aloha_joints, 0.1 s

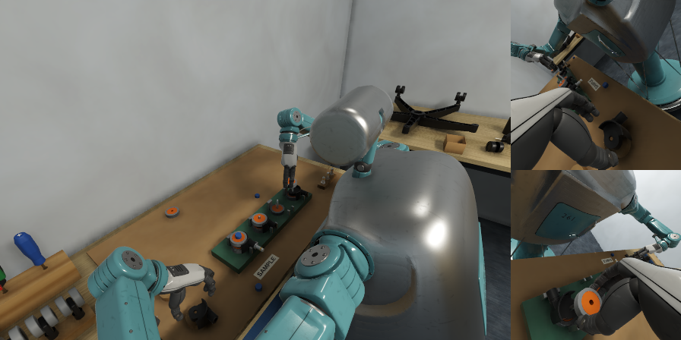R joints 92 44 -48 116 115 -93 -41, 445 -137 108, 0 1 -100, -42 91 0, 44, tips 15 15 124, 21 74 125, 4 73 125. L joints 77 93 -48 115 130 -85 -74, 411 356 69, 0 0 -100, 13 99 0, 66, tips 15 -6 125, 22 -87 126, 4 -87 125. Torso joints 72. Base. Camera 79 534 630, 52 -67 -53, -81 -59 -4
[1.349, 1.615, -0.844, 2.014, 2.263, -1.477, -1.292, 0.69, 0.015, -0.006, 0.125, 0.022, -0.087, 0.126, 0.004, -0.087, 0.125, 1.606, 0.770, -0.845, 2.030, 2.008, -1.628, -0.711, 0.45, 0.015, 0.015, 0.124, 0.021, 0.074, 0.125, 0.004, 0.073, 0.125, 0.072, 0.000, 0.000, 0.000]

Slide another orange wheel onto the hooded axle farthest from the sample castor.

[1.348, 1.614, -0.845, 2.013, 2.260, -1.477, -1.292, 0.68, 0.015, -0.007, 0.125, 0.022, -0.087, 0.126, 0.004, -0.087, 0.125, 1.596, 0.808, -0.849, 2.049, 2.037, -1.641, -0.761, 0.30, 0.016, 0.026, 0.123, 0.021, 0.066, 0.123, 0.004, 0.070, 0.124, 0.073, 0.000, 0.000, 0.000]
